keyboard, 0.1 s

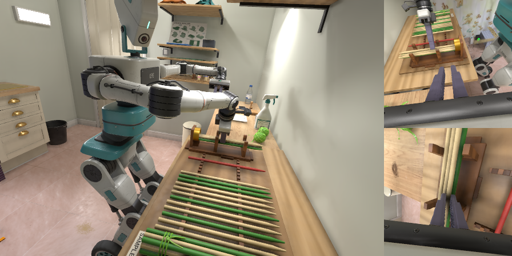R 186 376 812, 12 87 49, -18 50 -85, 11. L 166 250 1081, -18 58 -80, -97 0 23, 16. Base. Camera 467, 3 38 93, 100 -8 0

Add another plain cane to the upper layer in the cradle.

R> z15
